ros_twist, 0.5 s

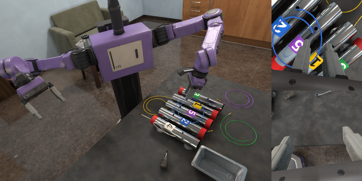R 410 -393 309, 58 40 -70, 57 -82 0, 94. L 445 209 152, -11 -26 -96, -92 40 0, 26. Base. Camera 959 -167 737, -74 17 -65, 33 94 -13

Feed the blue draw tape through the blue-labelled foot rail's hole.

right_twist: {linear: {x: 0.000, y: 0.000, z: 0.000}, angular: {x: 0.00, y: 0.00, z: 0.00}}
right_gripper: {position: 0.094}
left_twist: {linear: {x: -0.006, y: 0.010, z: -0.065}, angular: {x: -0.01, y: 0.00, z: -0.20}}
left_gripper: {position: 0.026}
cmd_vel: {linear: {x: 0.000, y: 0.000}, angular: {z: 0.000}}
